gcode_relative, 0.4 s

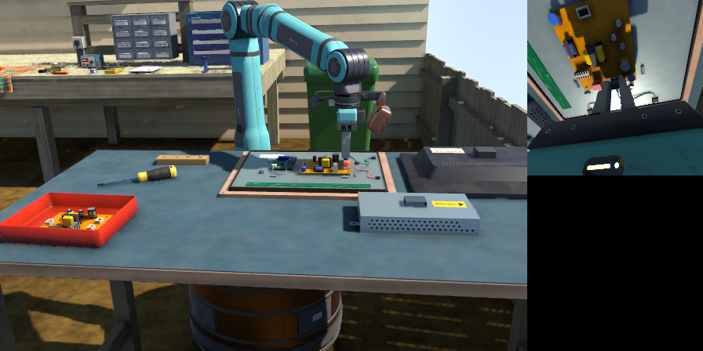R 438 289 908, 0 -1 -100, -100 2 0, 16. Base. Camera 1706 240 1296, -93 -12 -33, -12 99 -4

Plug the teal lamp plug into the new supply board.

G91 G1 X-0.5 Y0.1 Z-12.6 A0.3 B0.0 C0.0 S0.0
